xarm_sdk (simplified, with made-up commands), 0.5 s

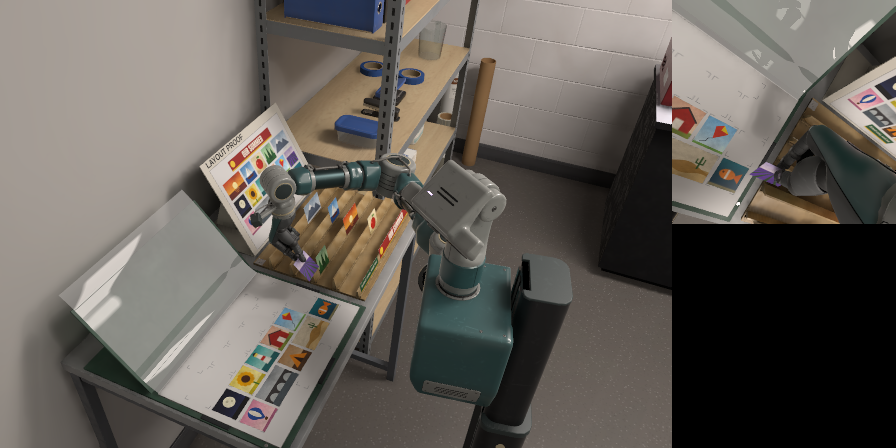R 433 -268 104, -67 11 -74, 69 -27 -67, 0, tips 15 42 125, 16 53 126, 6 45 67, -10 42 59, -22 41 54. Base. Camera 117 784 1084, 16 -77 -62, -97 -23 3
arm.set_servo_cartesian([432.8, -268.0, 104.3, -137.7, 5.9, 74.1])
arm.set_gripper_position(0)
arm.move_thumb(14.7, 41.6, 124.8)
arm.move_index(16.4, 52.8, 126.0)
arm.move_middle(6.4, 44.6, 66.6)
arm.move_ring(-10.4, 41.6, 59.1)
arm.move_little(-21.5, 40.8, 53.8)
base.move(0.0, 0.0, 0.0)

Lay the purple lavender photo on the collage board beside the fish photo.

arm.set_servo_cartesian([430.5, -220.1, 40.8, -129.4, 6.5, 75.2])
arm.move_thumb(15.0, 48.4, 122.6)
arm.move_index(17.4, 46.2, 123.8)
arm.move_middle(6.4, 44.6, 66.5)
arm.move_ring(-10.6, 41.7, 58.7)
arm.move_little(-20.8, 39.9, 54.6)
base.move(0.0, 0.1, 0.0)
